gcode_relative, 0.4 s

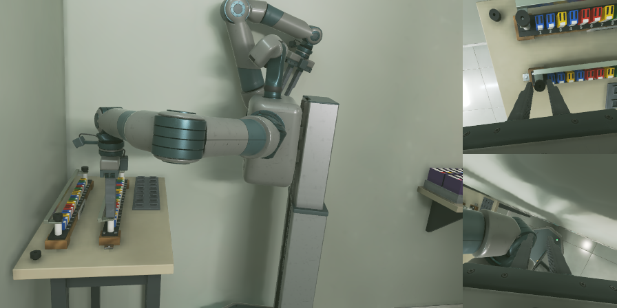R -7 -303 416, 33 -6 -94, -83 -50 -26, 30. L 485 384 95, 0 0 -100, 30 -95 0, 32. Base. Camera 106 1353 545, 5 -97 -25, -99 -8 9

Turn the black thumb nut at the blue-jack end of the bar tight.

T2 G91 G1 X0.2 Y-0.1 Z0.6 A0.0 B-0.5 C48.6 S32.1
